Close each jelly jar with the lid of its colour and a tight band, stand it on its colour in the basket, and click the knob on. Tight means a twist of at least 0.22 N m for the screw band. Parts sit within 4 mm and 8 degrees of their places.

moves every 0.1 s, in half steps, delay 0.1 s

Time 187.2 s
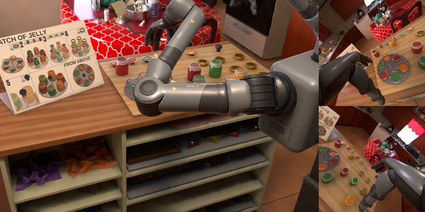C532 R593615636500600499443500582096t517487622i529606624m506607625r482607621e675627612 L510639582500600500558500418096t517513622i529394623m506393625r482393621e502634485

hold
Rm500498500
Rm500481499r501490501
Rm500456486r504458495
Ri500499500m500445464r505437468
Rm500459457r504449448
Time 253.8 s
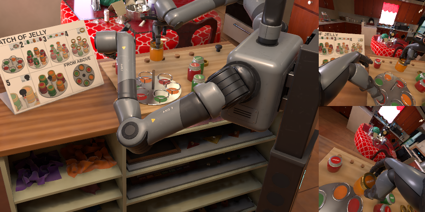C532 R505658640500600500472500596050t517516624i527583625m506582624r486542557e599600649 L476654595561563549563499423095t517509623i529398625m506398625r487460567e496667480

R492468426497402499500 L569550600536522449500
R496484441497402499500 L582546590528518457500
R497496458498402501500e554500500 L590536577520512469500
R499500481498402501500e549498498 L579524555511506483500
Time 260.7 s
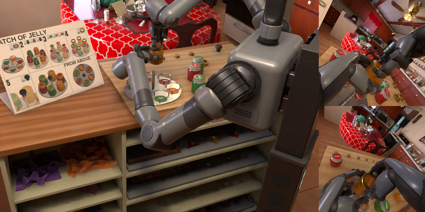C532 R505654622499600500532500595050t517516624i527583625m506581625r486542557e577577628 L503666623586520547548500412055t518487624i527415625m506415625r487458557e509679498

hold
Lt500472494r500499499
R500496500498506501500
R496496500498532501500
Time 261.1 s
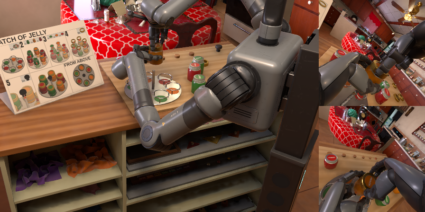C532 R505654623500600500536500593050t517516624i527583625m506581625r486542557e576577628 L504666623586520547548500412055t518487624i527415625m506415625r486457556e509679498

R496496500500554500500e465498471
R496496500500542500500
L504500499501500502500
Rt503530493
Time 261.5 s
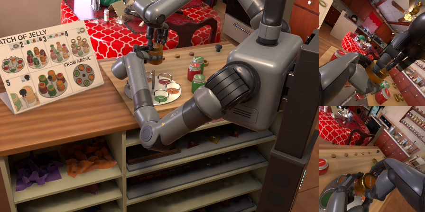C532 R504654623500600501559500581050t517516624i527583625m506582625r486542557e572577624 L503666623586520547548499412055t518487624i527415625m506415625r486457556e509679498

Lt499472495i499516499m500518496
R500496500 Lt499479496i500512499m500513497
Lt500493499i500504500m500505499
L504502499500502500500t500501500i500499500m500499500
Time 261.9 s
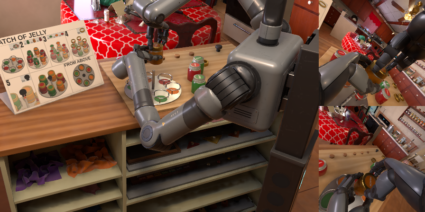C532 R505654623499600501560500580050t516516624i527583625m506582625r486542557e572577624 L503666623586521547548500412055t518487624i527415625m506415625r486457556e509679498

L504500499t500501500i500499500m500499500
R500496500497494499500 Lt500502500i500499500m500499500
R501496497497462499500 Lt500502500i500498500m500498500
R503498497500428500500e545486521 L502500499t500507500i500495500m500495500r500501502
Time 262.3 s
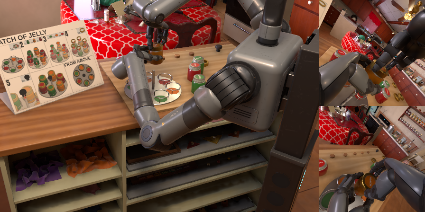C532 R504654623500600500556500583050t516516624i527583625m506582625r486542557e573576626 L503666622586521546547499412060t518489623i527412625m506413625r486457556e508679498

R506498498502412499500 Lt499512500i501489500m500489500r500501505
R506498498500410500500 Lt499514500i501489500m500486500r500501506
R504498500500410500500e575504539 Lt499509500i501494500m500493500r500501505
R503498501500410500500 Li500501500m500500499r500501505
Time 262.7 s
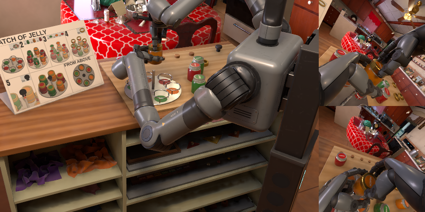C532 R505654622500600500494500600050t516516624i527583625m506582625r486542557e587575633 L504666622586521546547500412086t517502624i528401625m506400625r487458561e509679498

R504498499500410500500 Lm500503500r500501504
R504500500500410500500e583526536 Lm500502500r500501503
R505500502500410500500
R503498503500416500500 Lr500500501
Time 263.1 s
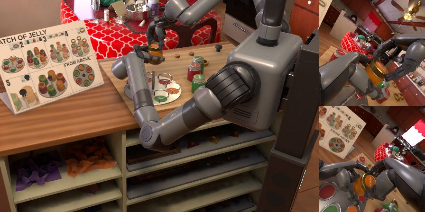C532 R505654623500600500432500573050t517516624i527583625m506582625r486542557e605581641 L504666622586521546547500412085t517504624i528403625m506402625r487460566e508679498

R503498501500448500500
hold
R497498499498498501500
hold
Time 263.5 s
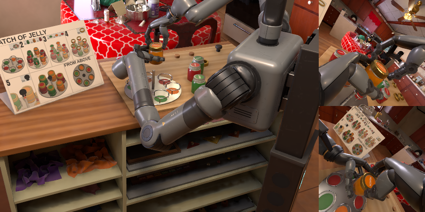C532 R505654623500600500412500548050t516516624i527583625m506582625r486542557e610584643 L504666623586521546547500412085t517504624i528403625m506402625r487459567e509679498

hold
hold
hold
R503498501
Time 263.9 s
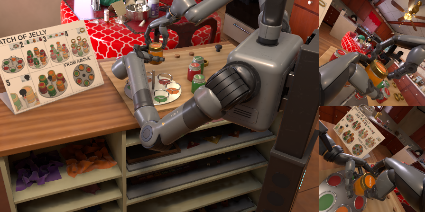C532 R505654623500600500412500548050t517516624i527583625m506582625r486542557e610584643 L504666622586521546547500412085t517504624i528403625m506402625r487459567e509679498

L502498499
hold
hold
R500498500
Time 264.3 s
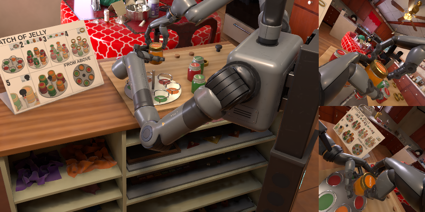C532 R506654623500600500413500548050t517516624i527583625m506582625r486542557e611584643 L504666623586521546547500412085t517504624i528403625m506402625r487459567e509679498

hold
L499500498500502500500t500494500i500505500m500505500
R499498498500502500500 Lt500489500i499511500m500511500
L500498500500502500500t500488500i499511500m500512500
Lt500489500i499511500m500512500
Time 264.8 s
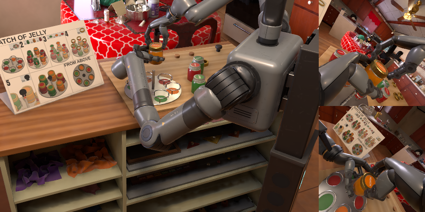C532 R505654623500600500413500549050t517516624i527583625m506582625r486542557e610584643 L504666622587521545547500412075t517499624i528408625m506407625r487459567e508679498

Lt500489500i499506500m500504500
Lt500499500i500499500m500501500
R501498502500520500500 Lt500495500i500502500m500503499r500500499
R500498500500552500500e460478486 L502500499t501484498i499509499m500510498r500500497
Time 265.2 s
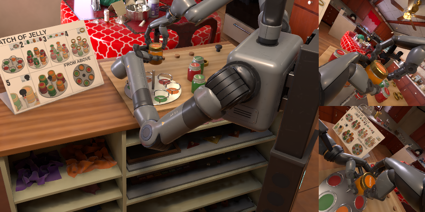C532 R505654623500600499413501549050t517516624i527583625m506581625r486542557e610584643 L504666623587521545546499411058t517489624i527415625m506414625r487459567e508679499

R499498498501556502500 Lt502473495i499515499m500515497
R499496496503530501500 Lr500500497
Lt502472494i499517498m500518497r500500497
Rt506529493 Lt502473495
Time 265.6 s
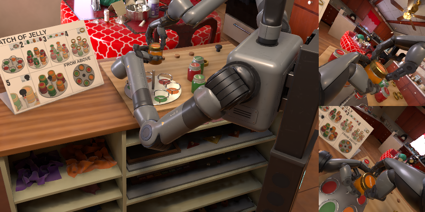C532 R505654623500600500432500574050t515516624i527583625m506582625r486542557e603580640 L504666622587521545546500411055t517486623i527415625m506415624r487459563e508679499

R503498503 Lr500500497
R501498502500510500500
R499498498500524500500 Lr500500497
R499498498500524500500
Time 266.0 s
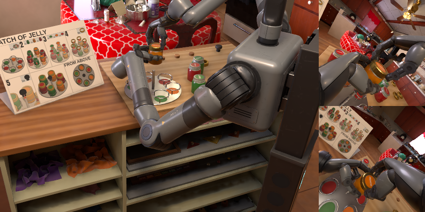C532 R505654623500600499436500577050t516516624i527583625m506582625r486542557e602580640 L504666623587521544545499411055t517486624i527416625m506415625r487459560e508679499

R500498500500514500500
Lr500499499
hold
hold
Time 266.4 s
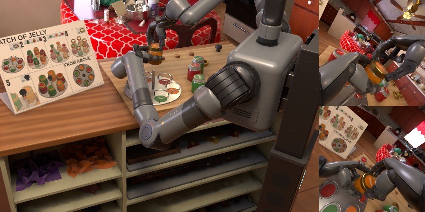C532 R505654623500600499442501582050t516516624i527583625m506582625r486542557e600579639 L504666623587521544545499411054t516486624i527417625m506416625r487459558e508679499

Rt507530493m499487497 Lt501486499i499508500m500508499
L497500497502500499500t500499500i500500501m500501500r500501500
Lt500501500i500499500m500499500
L493498494t500501500i500499500m500498500
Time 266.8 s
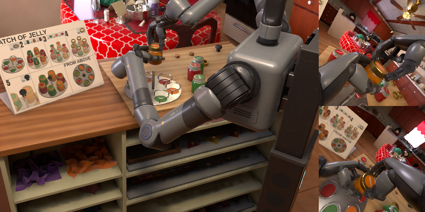C532 R505654623500600499442501582050t517516624i527583625m506582625r486542557e600579639 L504666623588521544545500410055t516487624i527416625m506415625r487459558e508679499

L462490478500496500500t500502500i500498500m500498500
R498498505502500499500 L425480456t500502500i500498500m500498500
R481510529502494499500t501530492 L413472431497496508500t500510500i501493500m500493500r500500504
R463526553500488500500e488514507 L421468413494496513500t501514500i501488500m500488500r500501506
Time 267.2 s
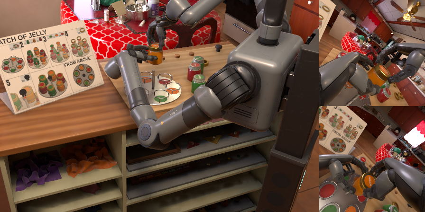C532 R505654624500600500443500582050t520516624i527583625m506581625r486542557e600579639 L496664618587521545546500411060t516489624i527413625m506413625r487459558e506677497

R455552567500488500500e476522509 L434464401489492521500t501517499i501485499m500484499
R459568565501486502500e470532512 L445462393483490528500i501491499m500490499r500500505
R475572542501486502500 L456460388480490531500i500497499m500496499
R489562517501488502500 L460460387480490531500i500501500
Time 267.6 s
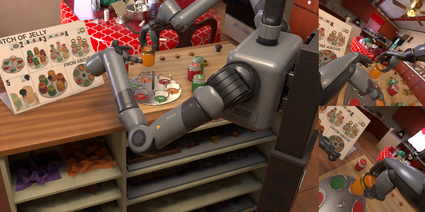C532 R495667638500600500435501576050t518516624i527583625m506581625r486542557e594586642 L479656594578541548552500415094t517507623i529397624m506397624r487460565e499670476

R499536503501492502500 L464458385480490531500t500501500m500501500r500500501
L464460385479490530500r500500501
L463460383477488530500
Rt501529493 L464462385477490530500
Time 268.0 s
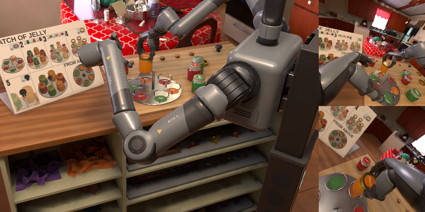C532 R495673639500600500431500573050t518516624i527583625m506581625r486542557e593589643 L470648569561564546560500420095t517509623i529398624m506397624r487460566e498661458

L463462388477490528500
L463462388476490527500
R500498500 L465464387474490527500
L465464387474490527500
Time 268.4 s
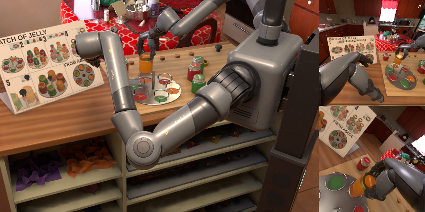C532 R495673639500600500431500573050t517516624i527583625m506581625r486542557e593589643 L461640544541583537567500426095t517509623i529398624m506397624r487460567e501651444

L463462388474490527500
L465464393473488525500
L471472410472488526500
L479478435473490524500
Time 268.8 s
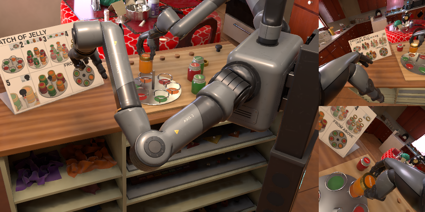C532 R495673639500600500431500573050t517516624i527583625m506581625r486542557e593589643 L453633520521595523573500432095t517509623i529398624m506397624r487460567e505642435

L489488466482494514500
L496496489493498505500
hold
hold
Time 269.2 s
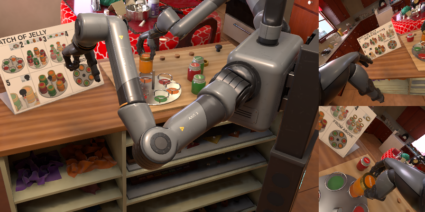C532 R495673639500600500431500573050t517516624i527583625m506581625r486542557e593589643 L450631513511598513576500435095t517509623i529398624m506397624r487460567e506639433

hold
hold
R504522499
R504546499
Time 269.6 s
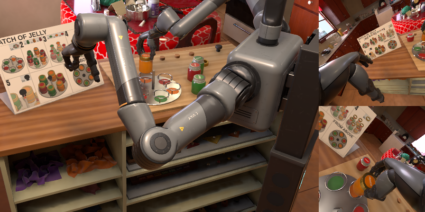C532 R495675639500600500431500573050t517516624i527583625m506581625r486542557e593589643 L450631513511598513576500435095t517509623i529398624m506397624r487460567e506639433

R504550499
R502536499500498500500e487510501
R502524499
R499510498500500500500
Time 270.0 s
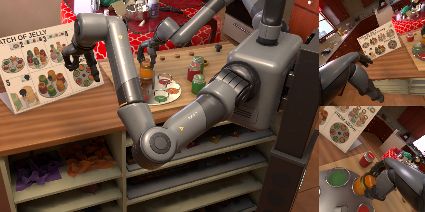C532 R495684639500600500431500572050t517516624i527583625m506581625r486542557e590593644 L450631513512598513576500435095t517509623i529398624m506397624r487460567e506639433

R502504499
hold
hold
hold
R500500500t501515498i500492500m500493499
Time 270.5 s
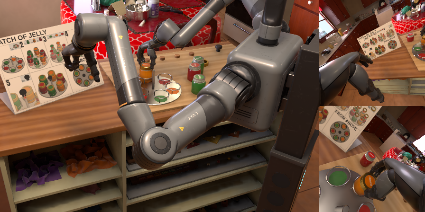C532 R495685639500600500431500573050t517516624i527583625m506581625r486542557e590593644 L450631513512598513576500435095t517509623i529398624m506397624r487460567e506639433

R500500500500502500500t500499500i500499500m500499500
Ri500501500m500501500
R503496501t500499500i500502500m500502500
R512470508500496500500t500499500i500502500m500503500
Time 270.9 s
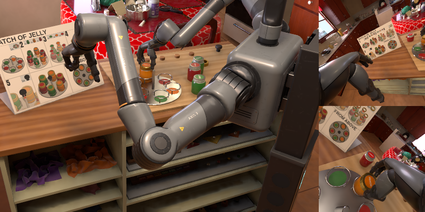C532 R495685639500600500432500573055t517513624i527585625m506583625r486542557e590593644 L450631513512598513576500435095t517509623i529398624m506397624r487460567e506639433

R529446519500490500500t500498500i500503500m500503500
R561452541500482500500t500490500i501508500m500508500r500499504e602502518
R591476563499474498500t500486500i501513500m500512500r500499505e633524521
R605492577499472498500t500483500i501513500m500515500r500499505e646536510
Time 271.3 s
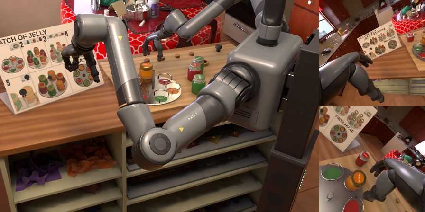C532 R507676647500600500423500563071t517505624i528594625m506591625r487541560e610593647 L450631512512598513576500435095t517509623i529398624m506397624r487460567e506639433

R606498579500472500500t500487499i501509499m500512499r500499505
R604502575500472500500i501505499m500506499r500499505 L500500500
R604504573499470498500i500501500
R602508574499470498500i500501500
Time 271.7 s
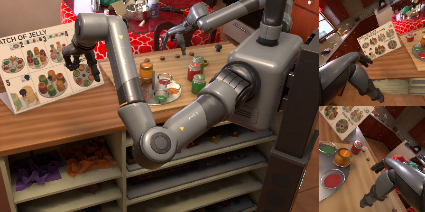C532 R530676664500600500411500545094t516492623i529602625m506602624r487540566e638601644 L450631513512598513576500435095t517509623i529398624m506397624r487460567e506639433

R603512578501472497500
R603520576501472497500
R599530573501470497500
R592548565501470497500
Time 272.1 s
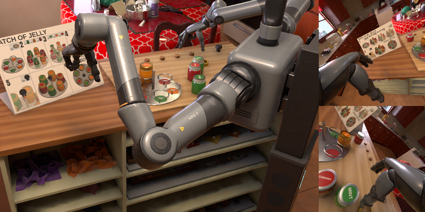C532 R552680681500600500403500525093t516492623i529601625m506602624r487540566e652605637 L450631513511598513576500435095t517509623i529398624m506397624r487460567e506639433

R580564557499470498500
R554570539499470498500
R525564520501472497500
R509538507501484497500
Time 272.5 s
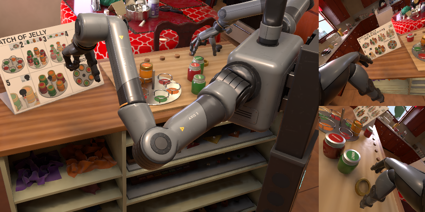C532 R564693689500600500400500506093t516492623i529601625m506602624r487540566e649604638 L450631513511598513576500435095t517509623i529398624m506397624r487460567e506639433

hold
hold
hold
R500500500
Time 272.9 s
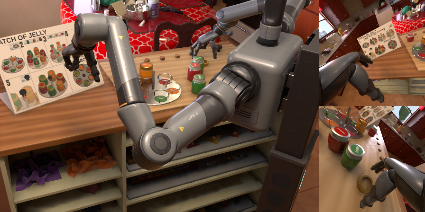C532 R565696689501600500400501501093t516492623i529601625m506602624r487540566e646604641 L450631513512598513576500435095t517509623i529398624m506397624r487460567e506639433

hold
hold
hold
hold
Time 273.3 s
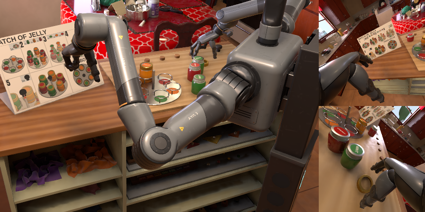C532 R565696689501600500400501501093t516492623i529601625m506602624r487540566e646604641 L450631513512598513576500435095t517509623i529398624m506397624r487460567e506639433

R497518499t500508500i500496499m500494500
R497536497501500502500t500514500i499491499m500488500
R497534499t500514500i499490499m500487500
R497520499t500513500i499490499m500488500
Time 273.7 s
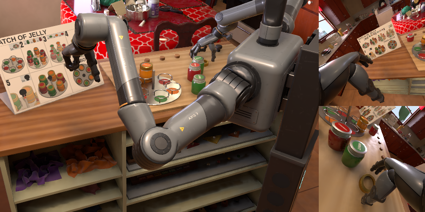C532 R564701689500600500400500501071t517504623i528592625m506591624r487540566e642603642 L450631513511598513576500435095t517509623i529398624m506397624r487460567e506639433

R499508498t500514500i499488500m500488500
R502502499t500513500i499487500m500488500
Ri499488500m500489500
Rt501509499i500497500m500498499r500500499
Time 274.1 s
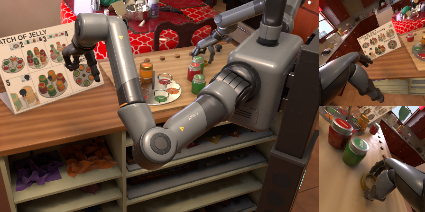C532 R564702689500600500400500501052t516512624i527581625m506580625r487540566e641603643 L450631513511598513576500435095t517509623i529398624m506397624r487460567e506639433

Rt502521497i500493500m500495498r500500497
Rt503531494i499489499m500491497
R495496498498498501500t503528494m500488497r500500497
R475476490498494501500t503529494i499483498m500485497r500500497
